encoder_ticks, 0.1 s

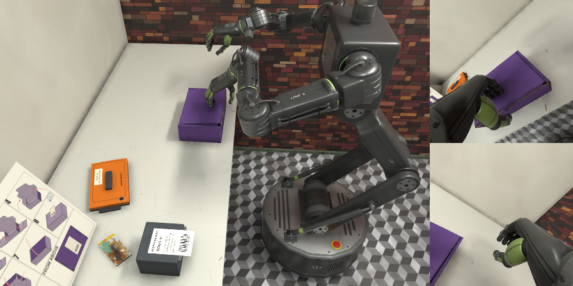R joints 52 48 -48 131 19 -91 63, 509 -199 1015, 43 -3 -90, 90 -10 43, 21, tips 15 29 124, 21 65 125, 4 65 125, -12 66 122, -27 68 110. L joints 74 19 -82 109 43 -95 84, 462 0 905, -6 0 -100, -100 0 6, 51, tips 15 -14 124, 21 -80 125, 4 -81 125, -13 -80 121, -27 -82 109. Torso joints 395. Base. Camera 360 1105 1711, 9 -73 -68, -99 -10 -2
2644,2593,1507,3541,2265,1016,2766,21,15,29,124,21,65,125,4,65,125,-12,66,122,-27,68,110,2892,2269,1119,3287,2538,970,3000,51,15,-14,124,21,-80,125,4,-81,125,-13,-80,121,-27,-82,109,395,0,0,2048

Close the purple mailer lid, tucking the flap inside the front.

2644,2592,1507,3541,2265,1016,2765,20,15,29,125,21,65,125,4,65,125,-12,66,122,-27,68,110,2888,2271,1118,3289,2540,972,3000,51,15,-13,124,21,-81,125,4,-80,125,-13,-81,121,-27,-82,109,395,0,0,2048
